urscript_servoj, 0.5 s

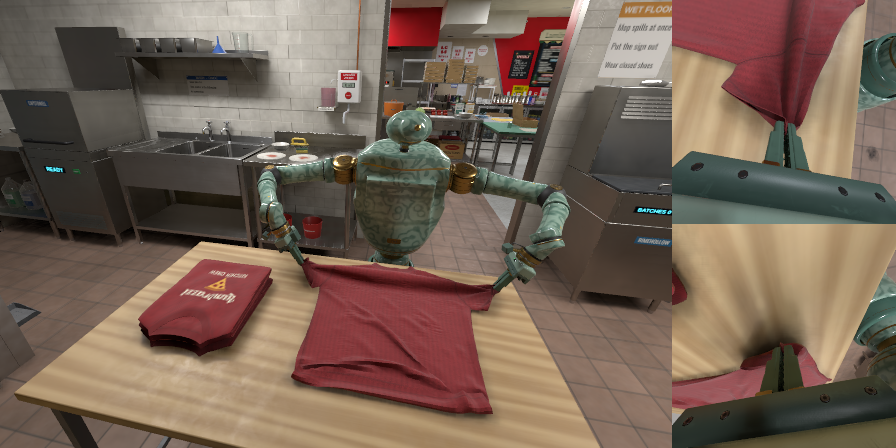R joints 77 79 -75 107 -94 83 84, 444 -339 852, -1 48 -88, -100 -4 -2, 3. L joints 79 81 -78 107 133 -82 -49, 440 351 847, 0 -45 -89, -100 3 -1, 4. Torso joints 233. Base. Camera 1360 -25 1467, -88 -17 -43, -20 98 2
servoj([1.3520, 1.3848, -1.3142, 1.8645, -1.6458, 1.4504, 1.4704]) # right
rq_move(247) # right
servoj([1.3839, 1.4098, -1.3649, 1.8663, 2.3135, -1.4388, -0.8487]) # left
rq_move(246) # left
set_torso([0.233])
set_base([0.000, 0.000, 0.0000])

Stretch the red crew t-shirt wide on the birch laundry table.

servoj([1.2833, 1.3915, -1.3271, 1.8299, -1.5668, 1.3569, 1.4075]) # right
rq_move(253) # right
servoj([1.3202, 1.4122, -1.3798, 1.8310, 2.3291, -1.3601, -0.9607]) # left
rq_move(250) # left
set_base([0.000, 0.000, -0.0001])
